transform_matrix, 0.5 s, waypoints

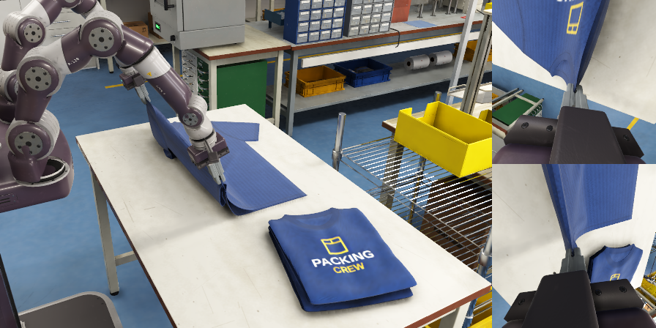R 492 -306 945, 32 1 -95, 95 1 32, 4. L 490 321 945, 33 0 -95, -95 -1 -33, 5. Base. Camera 4 -1338 1637, 42 76 -49, 88 -48 2
right matrix: -0.014 0.948 0.317 0.492 1.000 0.010 0.015 -0.306 0.011 0.317 -0.948 0.945; gripper: 0.004
left matrix: 0.012 -0.946 0.325 0.490 -1.000 -0.011 0.004 0.321 0.000 -0.325 -0.946 0.945; gripper: 0.005
base: 0.000 0.000 0.000

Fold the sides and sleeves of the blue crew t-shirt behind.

right matrix: -0.015 0.956 0.292 0.458 1.000 0.013 0.007 -0.306 0.003 0.292 -0.956 0.912; gripper: 0.001
left matrix: 0.016 -0.954 0.300 0.455 -1.000 -0.014 0.010 0.321 -0.005 -0.300 -0.954 0.913; gripper: 0.000
